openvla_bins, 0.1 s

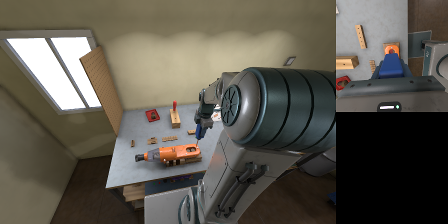R 185 106 632, 3 77 64, 16 63 -76, 42. Base. Head -10 40. Camera 1528, 0 -76 -65

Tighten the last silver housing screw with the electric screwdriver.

128 128 128 128 128 128 74 128 128 128 128 128
